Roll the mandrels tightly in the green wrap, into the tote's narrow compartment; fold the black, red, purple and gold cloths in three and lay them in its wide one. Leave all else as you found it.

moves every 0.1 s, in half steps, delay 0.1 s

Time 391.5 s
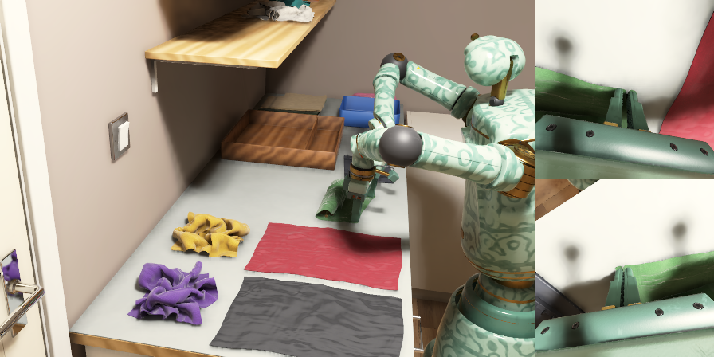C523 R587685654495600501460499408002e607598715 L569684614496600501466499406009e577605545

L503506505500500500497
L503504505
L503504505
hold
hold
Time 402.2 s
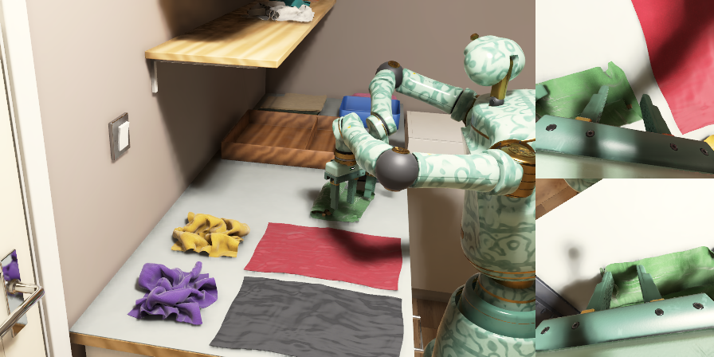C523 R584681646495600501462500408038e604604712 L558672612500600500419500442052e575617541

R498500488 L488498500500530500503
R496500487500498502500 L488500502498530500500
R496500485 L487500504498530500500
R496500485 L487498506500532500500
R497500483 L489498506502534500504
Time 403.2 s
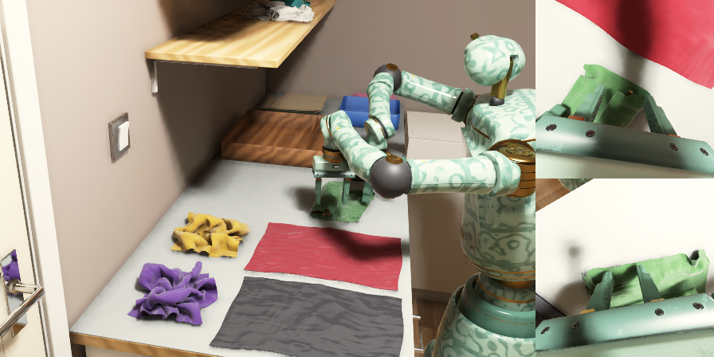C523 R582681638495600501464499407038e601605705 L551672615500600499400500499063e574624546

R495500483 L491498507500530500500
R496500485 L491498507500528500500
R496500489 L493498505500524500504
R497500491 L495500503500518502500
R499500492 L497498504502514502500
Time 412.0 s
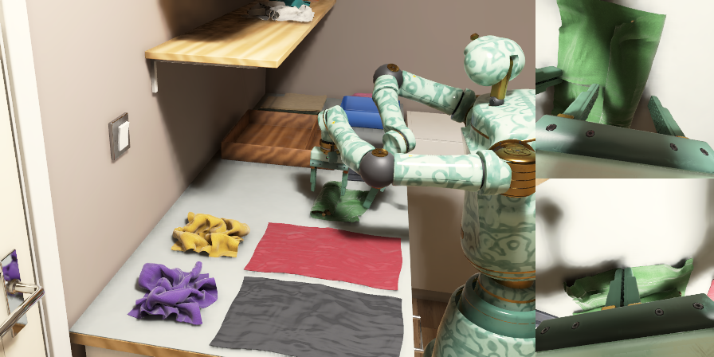C523 R580685633469595506468495405002e599603696 L552676642500600500404500529079e572629572

L502522500
L502526500
L500524500
L502518500
L502510500
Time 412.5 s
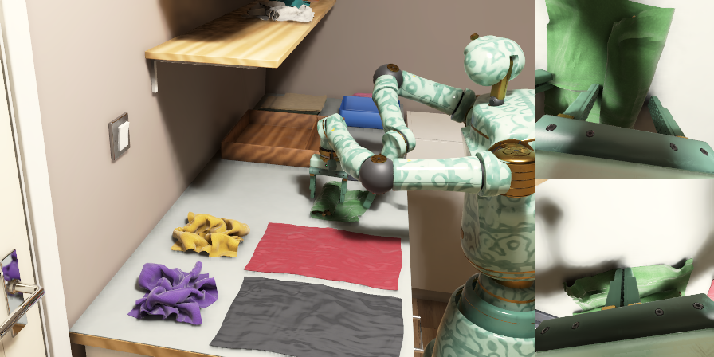C523 R580685633469595506468495405002e599603696 L552682642500600500404500529079e573633572

hold
hold
hold
L500498500500498502497
L498498500500498502496
L498500500500500500497
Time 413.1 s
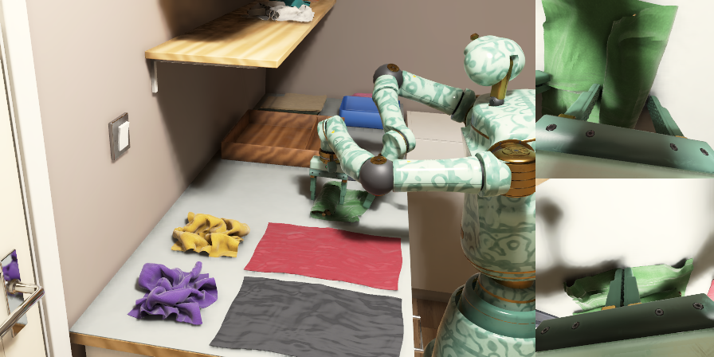C523 R580685633469595506468495405002e599603696 L552683642500600500404500529076e573634572

L498500500500500500496
L498500500500500500497
L498498500500500500496
hold
L500498502
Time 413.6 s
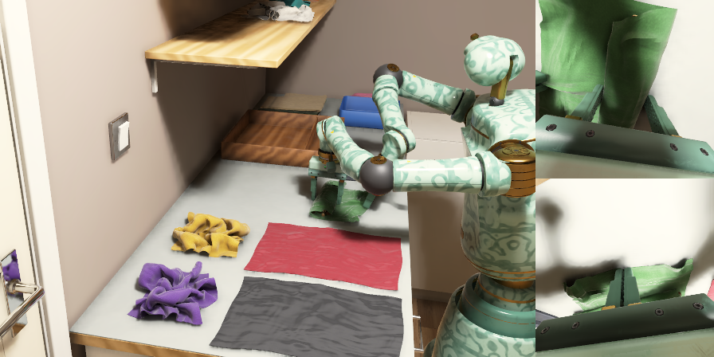C523 R580685633469595506468495405002e599603696 L551684642500600500404500529067e573634572

L498500502
L498500502500500500496
L498498500
L498498500500500502496
hold
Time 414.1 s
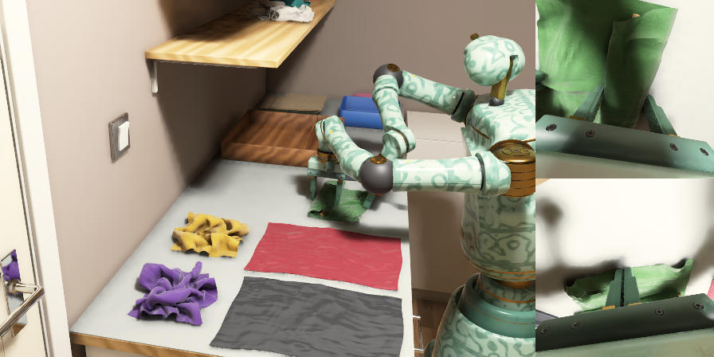C523 R580685633469595506468495405002e599603696 L550684642500600500404500529063e573634573

L498500500500500500497
hold
L498500502500500500497
L498498502
L498498502500500500497
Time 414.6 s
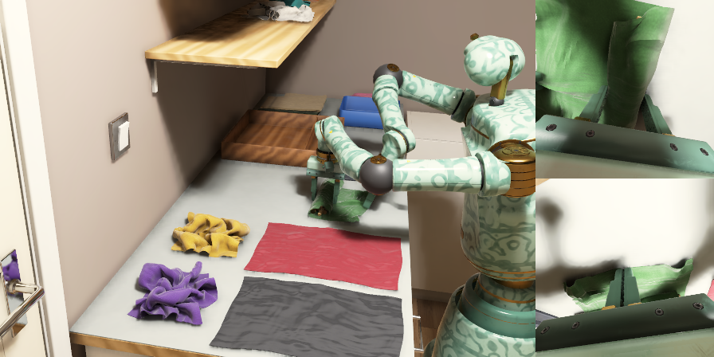C523 R580685633469595506468495405002e599603696 L550684642500600500404500529053e573634573

hold
hold
L500500500
hold
L500498500
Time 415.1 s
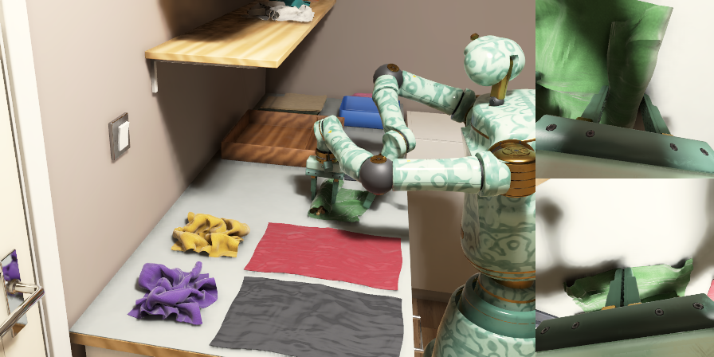C523 R580685633469595506468495405002e599603696 L549684642500600500404500529050e573634574

hold
hold
hold
hold
hold
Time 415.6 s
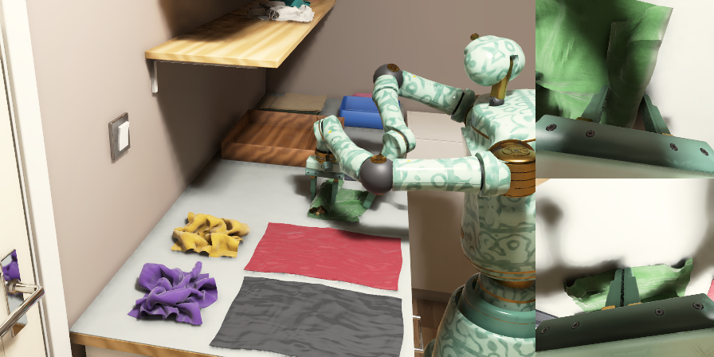C523 R580685633469595506468495405002e599603696 L549684642500600500404500529050e573634574

hold
hold
hold
hold
L500498500500500502497
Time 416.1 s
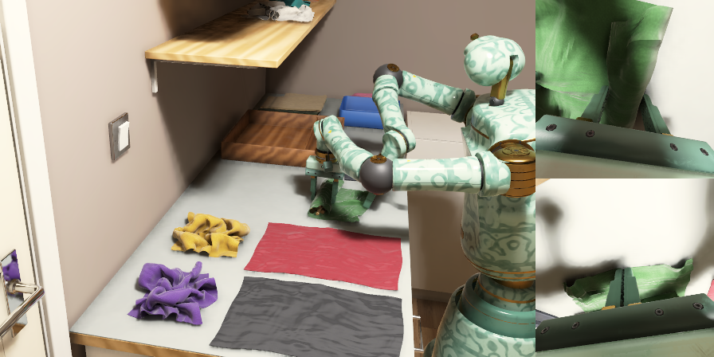C523 R580685633469595506468495405002e599603696 L549684642500600500404500529050e573634574

L498498500500500502496
L498498502
L498500502
L498498502
L496498501
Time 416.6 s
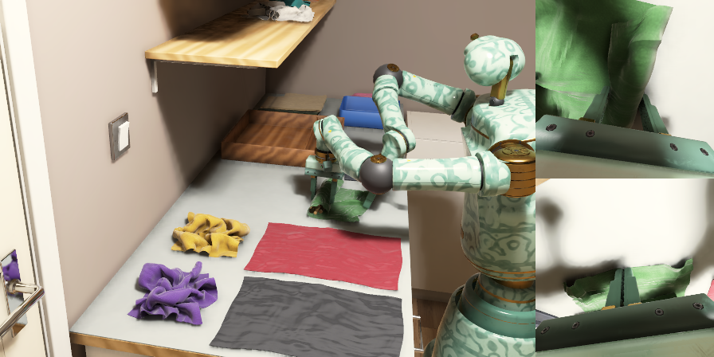C523 R580685633469595506468495405002e599603696 L548684643499600500404499529046e573634574

hold
L498498502
L498498502
L498498502500500500497
L498498502500500500496
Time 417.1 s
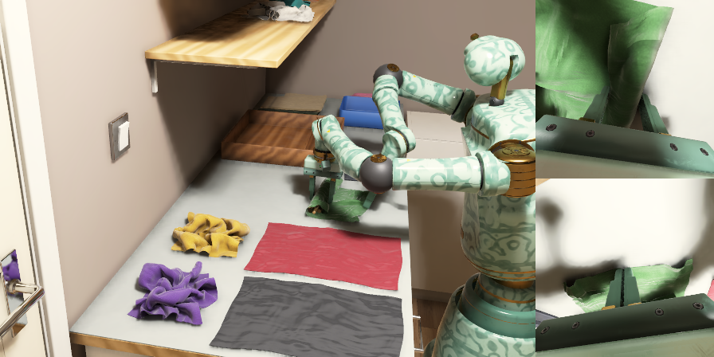C523 R580685633469595506468495405002e599603696 L547684643499600500404500529046e573634575

L496498501
hold
L498498500
L498498500
L496498501
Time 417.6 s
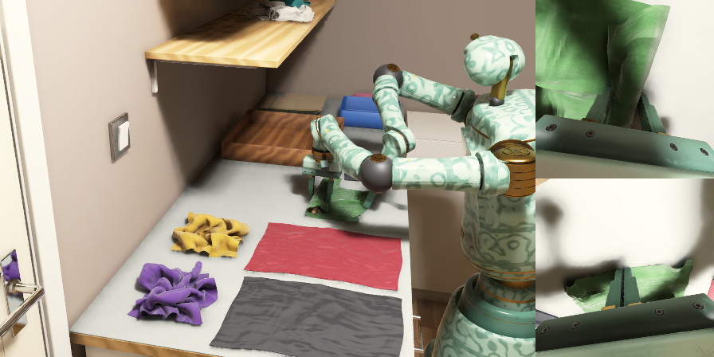C523 R580685633469595506468495405002e599603696 L547683643500600500404500529042e573634576

hold
hold
hold
hold
hold
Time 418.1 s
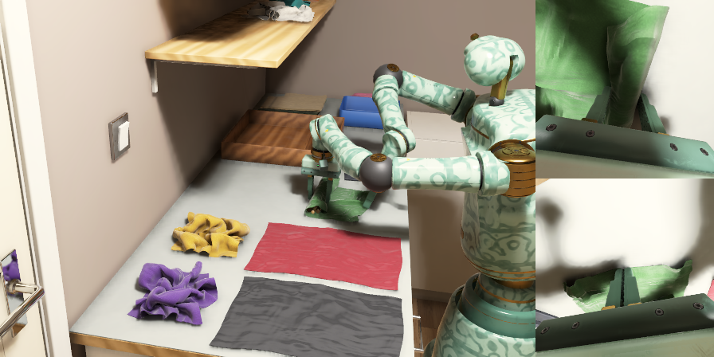C523 R580685633469595506468495405002e599603696 L546683643500600500404500529042e573634576

hold
hold
hold
hold
hold
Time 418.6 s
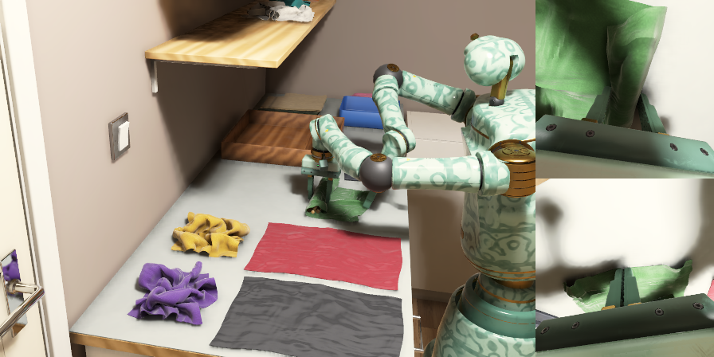C523 R580685633469595506468495405002e599603696 L546683643500600500404500529042e573634576

hold
hold
hold
hold
hold
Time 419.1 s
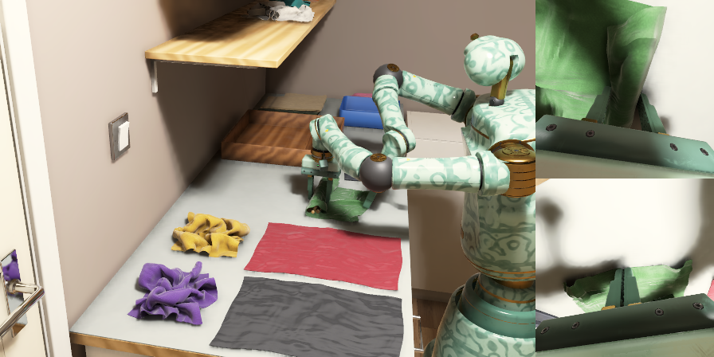C523 R580685633469595506468495405002e599603696 L546683643500600500404500529042e573634576

hold
R502500500500500500510 L502498500500500500504
R502500500500500500506
hold
R500498500
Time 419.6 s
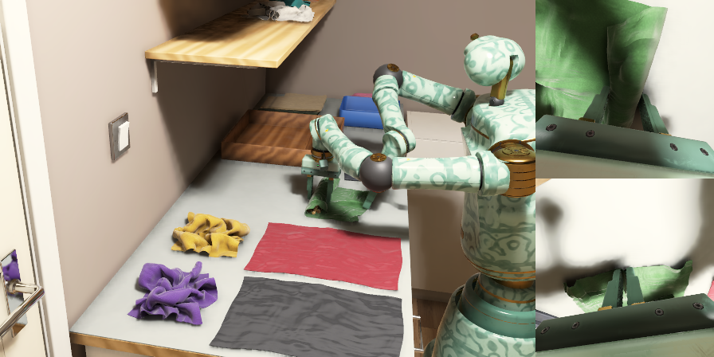C523 R580685633469595506468495405008e599603696 L546683643500600500404500529046e573634576

R500498500500500500505
hold
L500500500500500500503
hold
R502498500500500500505
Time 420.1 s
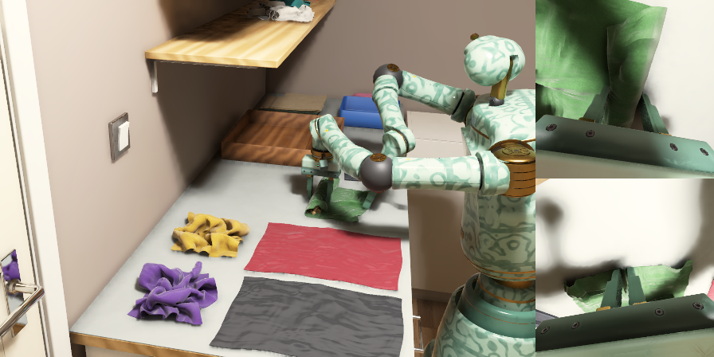C523 R580685633469595506468495405011e599603696 L546683644500600500404500529046e573634576

hold
R500500498500500500505 L502498498500502500504
R500500498
R502500500500500500505
R502498500
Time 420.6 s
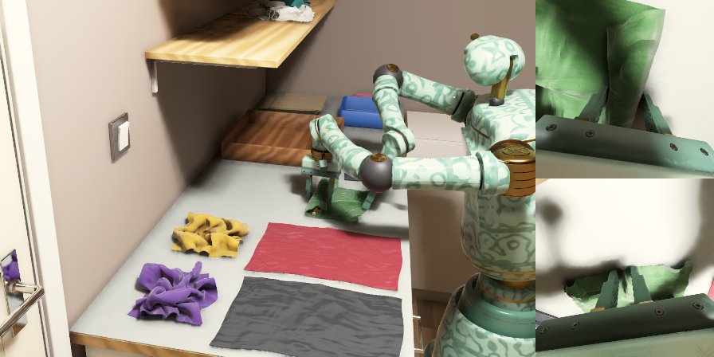C523 R580685633470595506468495405021e599603696 L546683643500600500404500529053e573634576

L500496500500498500503
R500494500500500498500 L500488500
R502488502499500496504 L502476500
R502482502499500494500 L502462500
R504480503499498492500 L500456498
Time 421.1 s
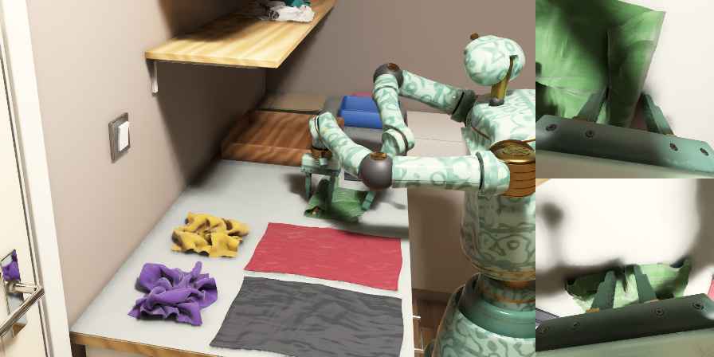C523 R580684633471596505468495405030e599603697 L546681643500600500404500529056e573632576

R502482502499498492500 L501460496
R501484504499500494503 L501468496
R501490504499502496500 L501480494500498500500
R503494507499500496500 L503490492500492500500
R505498509499500494500 L508494487500486500500
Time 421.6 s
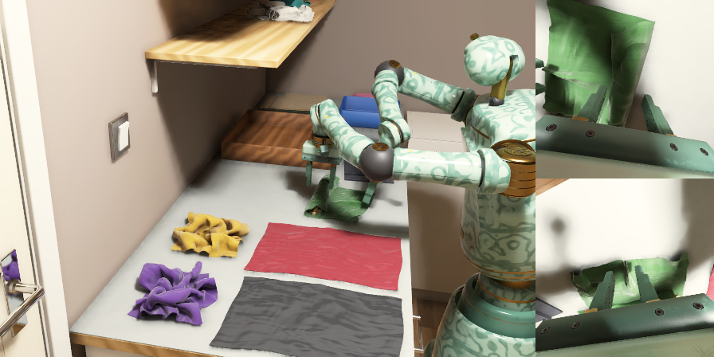C523 R581680634477597504468496405033e600601699 L546672643500600500404500528056e573626575

R506498513 L511492484500480500497
R506496515501500496500 L514494478500474500500
R508496515501500496503 L516496474500470500500
R507498517499500496500 L517496472500468500500
R509498520 L519494471500466500497
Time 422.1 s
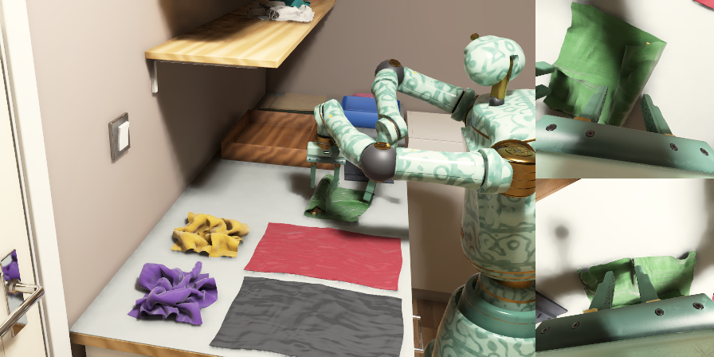C523 R582679638481598504468497405033e601601703 L549671638499600500400499508053e572624569

R509498520501500496500 L521496469500462500500
R509498518501500496500 L521496469500462498500
R507498517499500496500 L519496469500462498500
R507498517 L519498471500464500500
R508498515501500496503 L520498475500466500500
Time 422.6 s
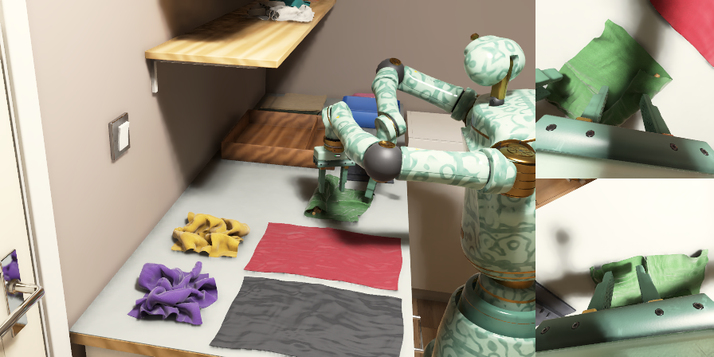C523 R584679643485599503468498405036e603601708 L553670630500600500403499474050e572620559

R506498513501500496500 L520498475500466498496
R504500513499500496500 L518500477500468498500
R506500513499500496500 L520502479500470500500
R506500511499500496500 L522506479500468500500
R506500511501500496500 L522508477502466500497
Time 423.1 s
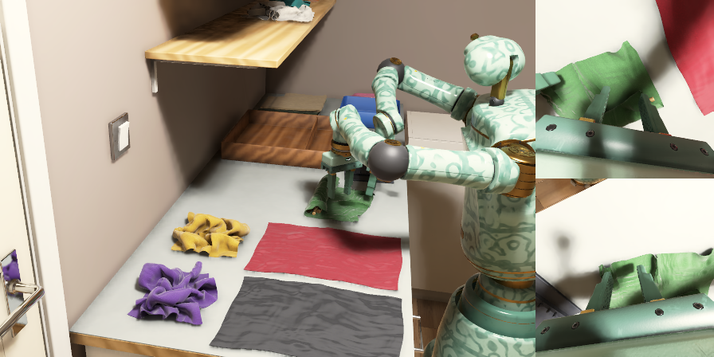C523 R585679646488599502468498405039e605602713 L558670623499600500416500446046e573616552

R504500511501500494500 L522510477502466500500
R504500511499500494500 L524512478500466502500
R504500511 L524514480500466502500
R504502511499500496500 L524514480500468500497
R505502509 L523514482500470500500
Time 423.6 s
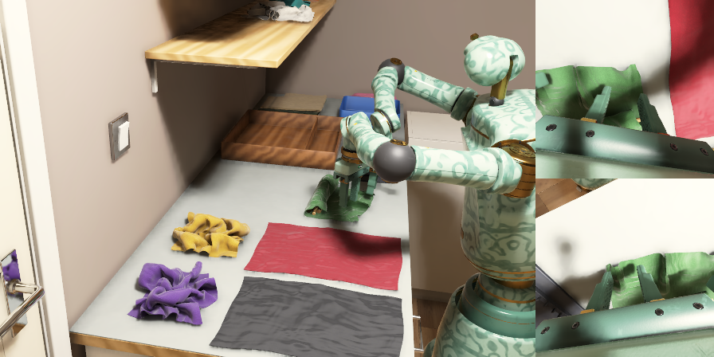C523 R586679649492600501468498405039e606603716 L564674617498600500437499422043e575614545

R505502509501500496500 L519514483502472500500
R505500509501500496500 L517512485502474502500e505504483
R503500507 L516510486500478502500e503508484
R501500504498500498500 L514508490500484500500e502504490
R502500502 L511508494500488500497
